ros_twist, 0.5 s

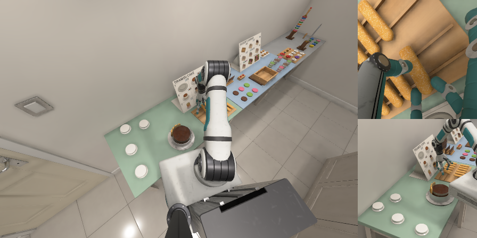R 569 -251 64, -30 -15 -94, 91 24 -33, 40, tips 0 -25 145, 97 -32 141, 19 22 146, -19 22 145, -100 -32 139. Base. Camera 10 164 888, 51 -17 -84, -31 -95 0

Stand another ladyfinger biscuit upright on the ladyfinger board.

twist: {linear: {x: -0.053, y: 0.064, z: 0.029}, angular: {x: 0.02, y: -1.12, z: -0.46}}
gripper: {position: 0.024}
thumb: {thumb_x: 0.000, thumb_y: 0.002, thumb_z: 0.000}
index: {index_x: -0.006, index_y: 0.001, index_z: 0.003}
middle: {middle_x: -0.002, middle_y: -0.002, middle_z: -0.001}
ring: {ring_x: 0.003, ring_y: -0.002, ring_z: 0.000}
little: {little_x: 0.005, little_y: 0.001, little_z: 0.002}
cmd_vel: {linear: {x: 0.000, y: 0.000}, angular: {z: 0.000}}
